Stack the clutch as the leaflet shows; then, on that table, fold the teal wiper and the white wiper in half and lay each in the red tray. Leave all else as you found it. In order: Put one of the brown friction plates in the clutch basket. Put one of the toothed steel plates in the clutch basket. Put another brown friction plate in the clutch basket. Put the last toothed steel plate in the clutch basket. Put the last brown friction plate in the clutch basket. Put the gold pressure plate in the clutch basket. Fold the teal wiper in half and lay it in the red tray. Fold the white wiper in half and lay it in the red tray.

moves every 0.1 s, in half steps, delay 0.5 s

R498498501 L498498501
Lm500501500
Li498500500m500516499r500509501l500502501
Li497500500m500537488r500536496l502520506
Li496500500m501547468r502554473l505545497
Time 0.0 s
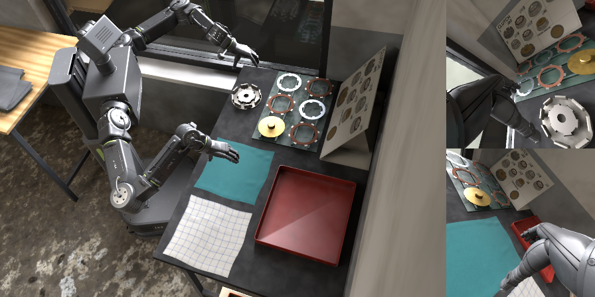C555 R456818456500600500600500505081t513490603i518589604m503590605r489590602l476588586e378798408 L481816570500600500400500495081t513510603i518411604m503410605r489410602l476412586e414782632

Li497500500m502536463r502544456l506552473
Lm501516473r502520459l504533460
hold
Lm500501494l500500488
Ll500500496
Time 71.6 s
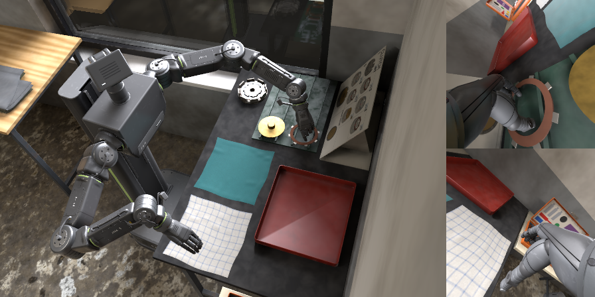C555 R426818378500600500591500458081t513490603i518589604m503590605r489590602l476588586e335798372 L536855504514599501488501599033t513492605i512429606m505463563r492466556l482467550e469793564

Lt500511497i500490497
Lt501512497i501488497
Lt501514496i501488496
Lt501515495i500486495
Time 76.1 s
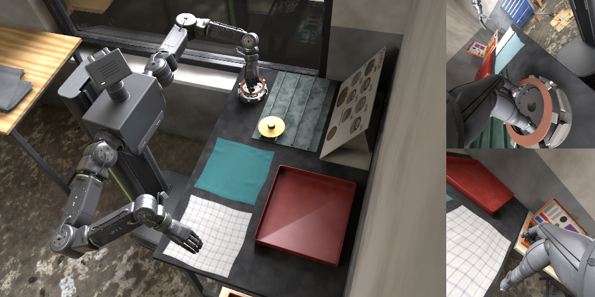C555 R426818378500600500591500458081t513490603i518589604m503590605r489590602l476588586e335798372 L486849573514599497521500598045t511499606i513419606m505463563r492466556l482467550e418792616

L495508498498500501500
L494516496496498501500t502533485
L494520496t502533485
L495520498
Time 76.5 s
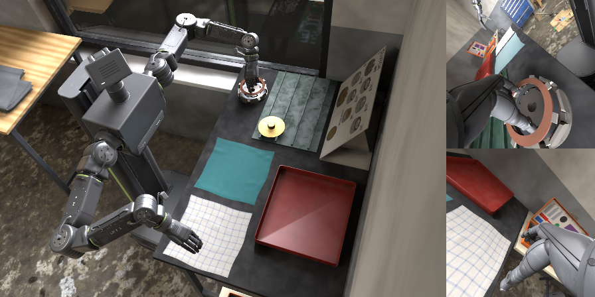C555 R426818378500600500591500458081t513490603i518589604m503590605r489590602l476588586e335798372 L485849573514599497521500598045t511499606i513420606m505463563r492466556l482467550e418792616

L497512499497500499500
hold
Lt503532486
hold
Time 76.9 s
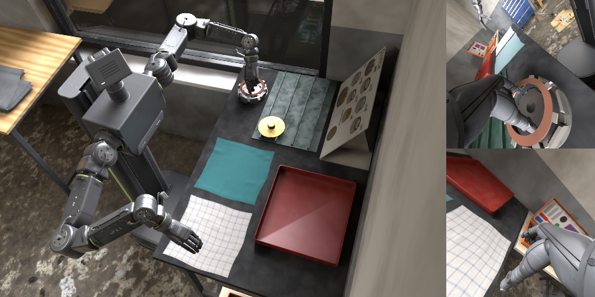C555 R426818378500600500591500458081t513490603i518589604m503590605r489590602l476588586e335798372 L485851572513599496521501598045t511499606i513420606m505463563r492466556l482467550e418792616

hold
Lt501509496i500493497
Lt501499498i500505499
Lt500497498i500508499
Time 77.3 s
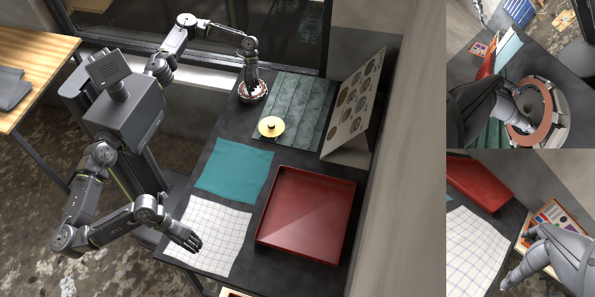C555 R426818378500600500591500458081t513490603i518589604m503590605r489590602l476588586e335798372 L485852572514599495521502598045t512499606i513419606m505463563r492466556l482467550e418792616

Lt500494499
Lt500496500i500501499
Lt500499500i499500500
Lt501485499i501518499m500500499r500500499l501500499
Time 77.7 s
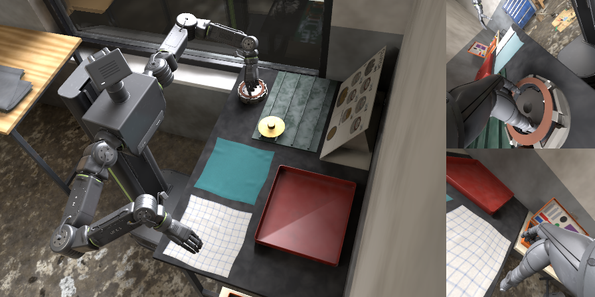C555 R426818378500600500591500458081t513490603i518589604m503590605r489590602l476588586e335798372 L485852572514599495521502598045t513499605i513420606m505463563r492466556l482467550e418792616

Lt500499500i500503500m500500499r500500499l501500500
Lt500488499i501512499l500500499
Lt499506500i499492500m500500501r500500501l500500501
Lm500500501
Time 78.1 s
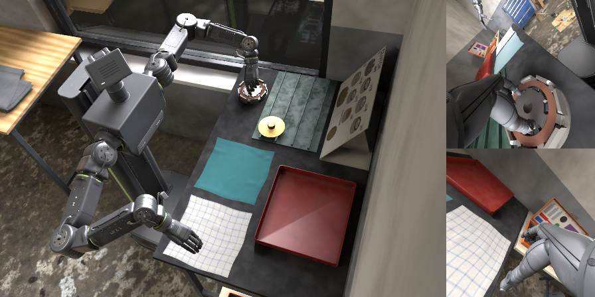C555 R426818378500600500591500458081t513490603i518589604m503590605r489590602l476588586e335798372 L485852572514599495521502598037t513494604i513426605m505463563r492466556l482467550e418792616

hold
hold
hold
Lr500500499
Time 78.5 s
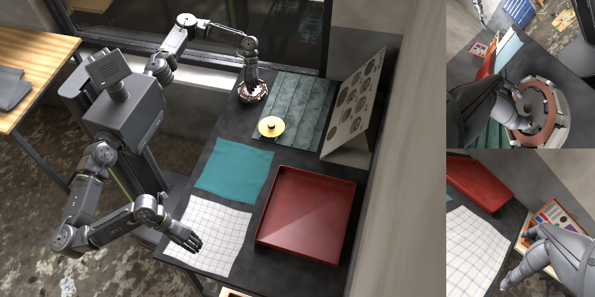C555 R426818378500600500591500458081t513490603i518589604m503590605r489590602l476588586e335798372 L485852572514599495521502598026t513487604i513434605m505463562r492466555l482467550e418792616

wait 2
L498482501
L497460499
L499434496
L503420484500498500500
L514430450501492504500
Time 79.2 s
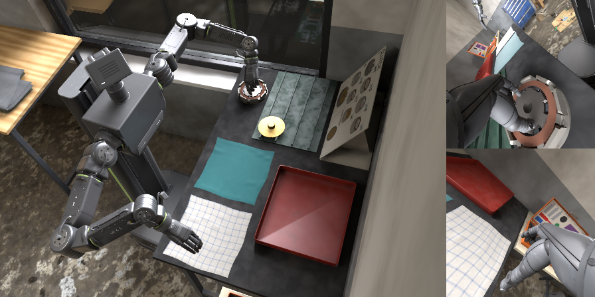C555 R426818378500600500591500458081t513490603i518589604m503590605r489590602l476588586e335798372 L485852572514599495521502598034t512493604i512429605m505463563r492466555l482467550e418792616

L529450414501484508500
L539474382501478510500
L544490366501474510500
L544500358501472510500
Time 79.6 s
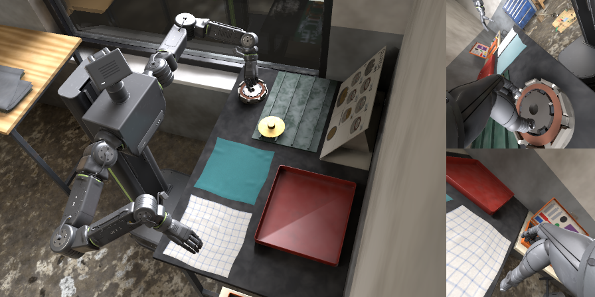C555 R426818378500600500591500458081t513490603i518589604m503590605r489590602l476588586e335798372 L485844571514599495521502598034t512493604i512429605m505463563r492466555l482467550e417792616

L543502356500472511500
L544504358499472509500
L544504364499474509500
L538504379500478506500
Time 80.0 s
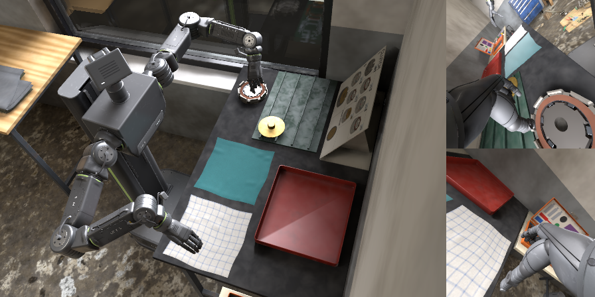C555 R427818378500600500591500458081t513490603i518589604m503590605r489590602l476588586e335798372 L491838556509600497511502599034t512493604i512429605m505463563r492466555l482467550e426789613

L533504395500480506500
L524502417499484504500
L519500438499488503500
L510502463
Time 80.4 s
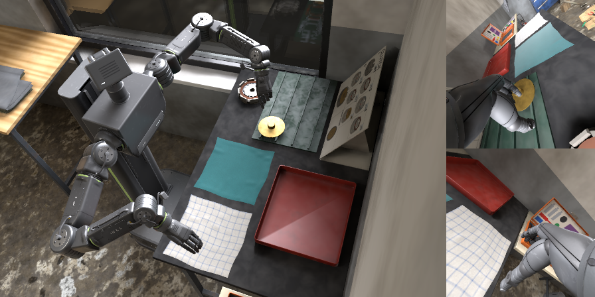C555 R426818378500600500591500458081t513490603i518589604m503590605r489590602l476588586e335798372 L498839534503600499496501600034t512493604i512429605m505463563r492466555l482467550e441787604

hold
hold
hold
hold
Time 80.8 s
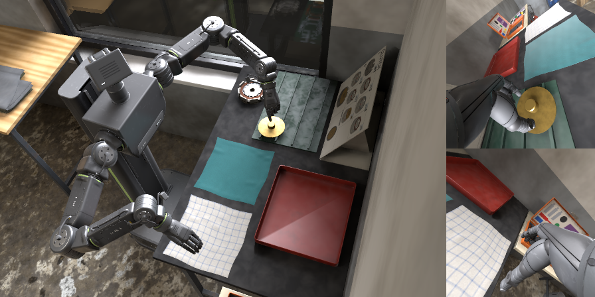C555 R426818378500600500591500458081t513490603i518589604m503590605r489590602l476588586e335798372 L503840518500600500486500599034t512493604i512429605m505463563r492466555l482467550e451786595

hold
Lt500504501i501495501m500499510r500501504
Lt500511501i503489501m499491527r499499521l502504510
Lt500515499i505485499m498467539r498478542l499492532
Lt501513498i505488498m498450531r498452542l495465539
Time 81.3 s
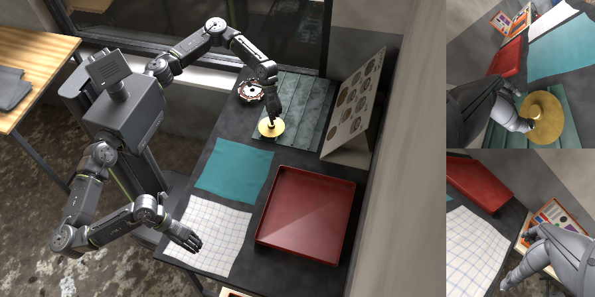C555 R426818378500600500591500458081t513490603i518589604m503590605r489590602l476588586e335798372 L503840516500600500485500599034t512493604i512429605m505463563r492466555l482467550e452785594

Li503494498m499462515r499451525l492447525
Lm500478502r500464506l495454505
Lm500490500r500483498l499476495
Lt500501500r500492499l500490496
hold
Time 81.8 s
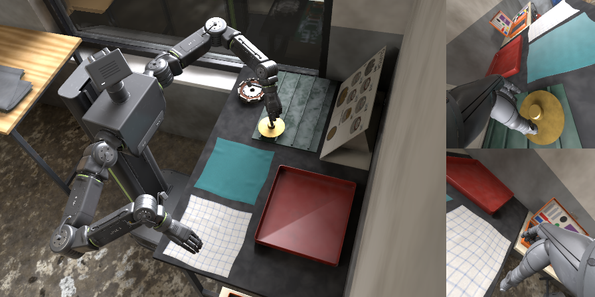C555 R426818378500600500591500458081t513490603i518589604m503590605r489590602l476588586e335798372 L503840516500600499485500599069t512506604i517415605m503435603r490448597l481460582e452785594

L500502500500498500500t500493501i500507501m500503500r500502500l500503502
L501514496t500488501i500513501m500510500r500509500l500508504
L501530491502498499500t500488501i500515501m500511500r500511500
L501540491t500488500i500513500m500511500r500511500l501508503
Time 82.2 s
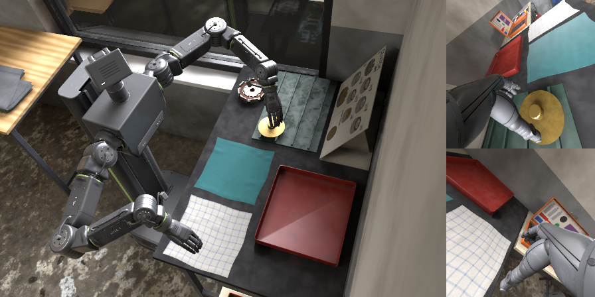C555 R426818378500600500591500458081t513490603i518589604m503590605r489590602l476588586e335798372 L503840516500600500485500599081t513510603i518411604m503411605r490412602l477415587e452785594

L501542491502498499500t499495500i500506500m500512500r500511500l501509502
L500538494t499494500i500504500m500505500r500505500l500504501
L499536498t500496500m500505500r500504500l500504500
L500532500t500494500i500503500m500500499r500503500e508504493
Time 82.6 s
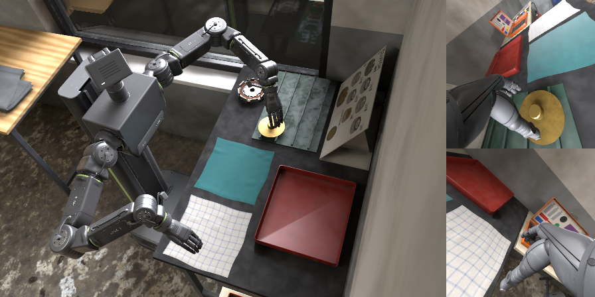C555 R426818378500600500591500458081t513490603i518589604m503590605r489590602l476588586e335798372 L503841516500600500484500599070t513502605i518421605m503417605r490417603l476419589e453786593

L498530501t501483498i500509499m500504499l500502500e506502494
L500520500t500497500i500502500m500501500
Lt500503500i500498500m500501500
L498504501
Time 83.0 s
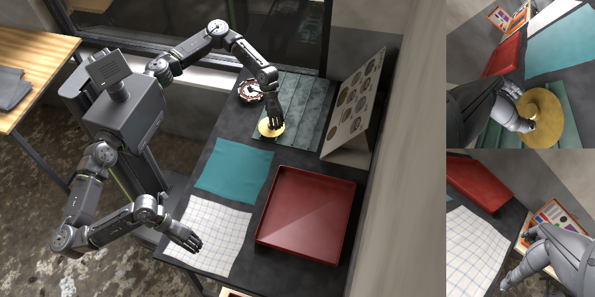C555 R426818378500600500591500458081t513490603i518589604m503590605r489590602l476588586e335798372 L504848515500600501483499599051t512492605i518430605m503428606r490428603l477427592e454788592

Li500497500
hold
hold
Lt500497500i500503500m500502500r500503500l500503500
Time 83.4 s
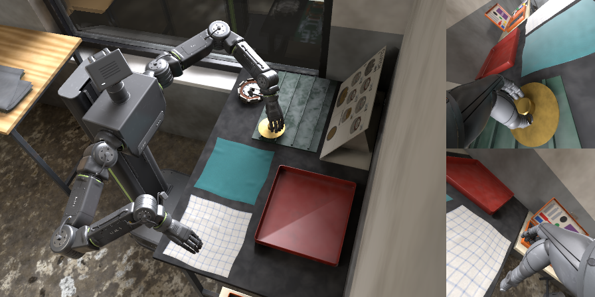C555 R426818378500600500591500458081t513490603i518589604m503590605r489590602l476588586e335798372 L504852515500600501483499599041t513486604i518434605m503430605r490430603l477429592e455788591

Lt500491500i500509500m500508500r500508500l500509500
Lt500488500i500512500m500512500r500512500l500512500
L498498501t500489500i500512500m500511500r500512500l500512500
Lt500492500i500505500m500508500r500506499l500504500
Lt501491498i500504499m500499500l500501500
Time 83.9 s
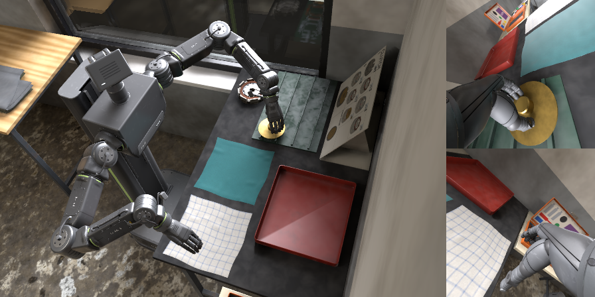C555 R426818378500600500591500458081t513490603i518589604m503590605r489590602l476588586e335798372 L504853515500600501483499599045t512489604i518433605m503432605r490432603l477431592e455788591

Lt502480494i499509497m500500499
Lt503472489i499514495m500503497
Lt503475490i499516495
Lt503474490i499521494m501509497r500504500l500504500
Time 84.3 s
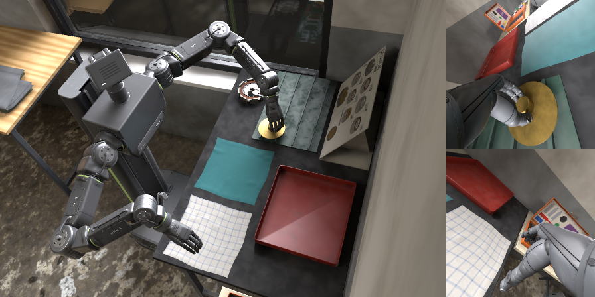C555 R426818378500600500591500458081t513490603i518589604m503590605r489590602l476588586e335798372 L504852515500600501483499599027t512481605i518441606m503443605r490444602l477442592e455788591

Lt503476491
Lm501509498
L498498501t504475490
Lt503482494i500516496m500506499
L498496501
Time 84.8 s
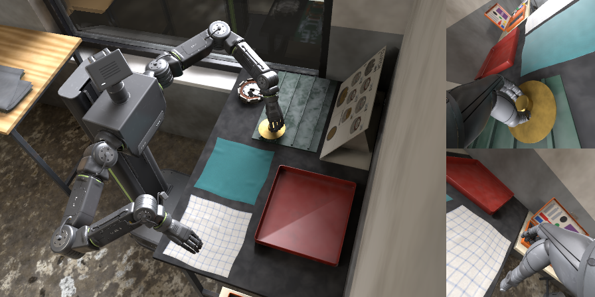C555 R426818378500600500591500458081t513490603i518589604m503590605r489590602l476588586e335798372 L504853515500600500483500599024t512477604i518439605m503441604r490444602l477442592e455788591

Lt502482495
hold
hold
L498494501
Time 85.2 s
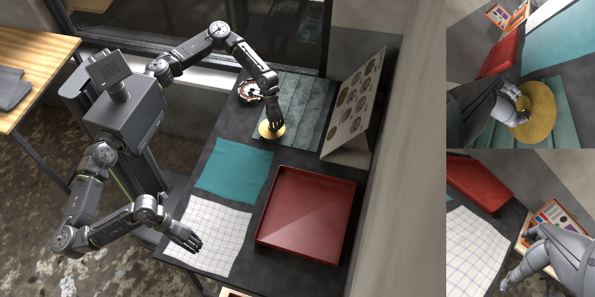C555 R426818378500600500591500458081t513490603i518589604m503590605r489590602l476588586e335798372 L504853515500600500483500599024t512478604i518440605m503442605r490447602l477446592e455788591

L498478501
L497458503
L493438515
L487430534
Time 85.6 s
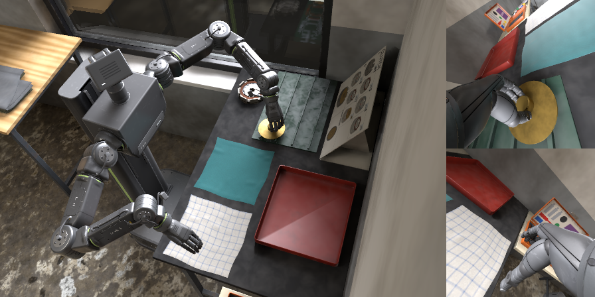C555 R427818378500600500591500458081t513490603i518589604m503590605r489590602l476588586e335798372 L504852515500600501483499599025t513479604i519441606m503443605r490448602l477446592e455788591

L476444570t503477492i498516495
L464466604t503474491i498517495
L456484630t503472489i498519494m501506498
L452492642
